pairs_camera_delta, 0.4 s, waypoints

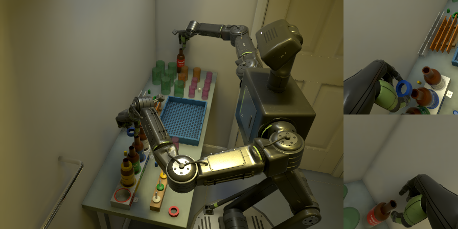R 64 -439 1816, -7 62 78, -29 -76 58, 27, tips 15 18 124, 15 75 126, 7 44 74, -10 40 66, -22 39 59. L -167 65 1191, -2 77 63, 70 47 -54, 21, tips 15 -21 124, 15 -69 125, 6 -45 63, -10 -43 56, -22 -42 51. Base. Camera 1021, 2 -77 -64

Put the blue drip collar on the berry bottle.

R: position x=+1 y=+0 z=+3 rotation rx=+0.2 ry=+0.0 rz=+0.1 thumb thumb_x=+0 thumb_y=+0 thumb_z=+0 index index_x=+0 index_y=+0 index_z=+0 middle middle_x=+0 middle_y=+0 middle_z=+0 ring ring_x=+0 ring_y=+0 ring_z=-1 little little_x=+0 little_y=+0 little_z=+0 | L: position x=+1 y=+0 z=-1 grip=-15 thumb thumb_x=+1 thumb_y=-17 thumb_z=-4 index index_x=+2 index_y=+15 index_z=-4 middle middle_x=+0 middle_y=+1 middle_z=+0 ring ring_x=+0 ring_y=+0 ring_z=+0 little little_x=+1 little_y=+1 little_z=+1 | base forward=-1 left=+0 turn_left=+0.0
